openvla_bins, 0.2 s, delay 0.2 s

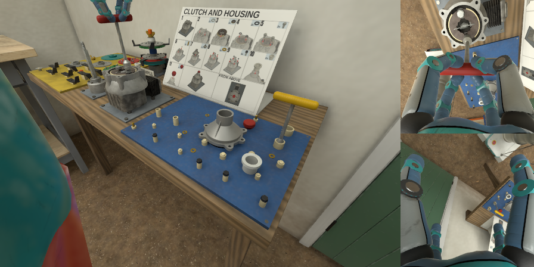R 394 -132 -177, 0 79 61, -68 -45 58, 126, tips 0 -73 123, 72 0 123, 0 72 123, -72 0 123. L -207 -287 427, -1 79 62, 14 -61 78, 18, tips 0 16 122, 16 0 122, 0 -16 123, -15 0 123. Base. Head 47 37. Camera 1089, 0 -79 -61

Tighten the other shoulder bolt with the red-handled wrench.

128 128 128 128 128 128 255 128 128 128 128 128 128 128 128 128 128 128 128 128 129 128 130 86 96 6 128 128 127 128 128 128 128 128 127 128 128 128 128 128 128 128 128
